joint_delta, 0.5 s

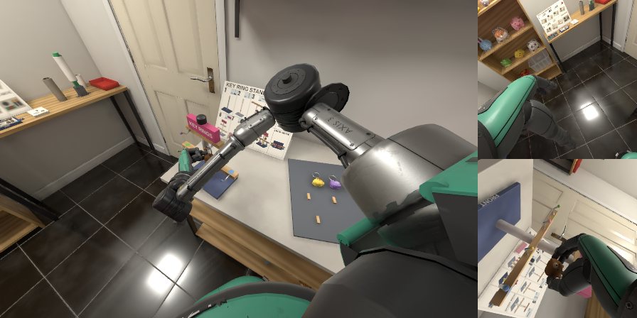R joints 96 12 -125 108 24 -110 52, 480 -108 989, 40 -88 -26, 91 42 -3, 30, tips 15 24 124, 23 69 125, 6 69 125, -10 42 58, -22 41 52. L joints 82 132 -40 126 108 -82 41, 253 463 1276, 11 -17 -98, -82 -57 1, 96, tips 15 12 123, 21 -106 124, 4 -106 125, -13 -107 122, -28 -104 102. Torso joints 320. Base. Head -25 43. Camera 98 -35 1378, 63 -31 -71, -42 -91 2

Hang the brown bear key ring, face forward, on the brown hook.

R496504495495494508502485t500505499i500497500m500498499r500500500l500500500 L498498501500499500501500 B500500500 E500499
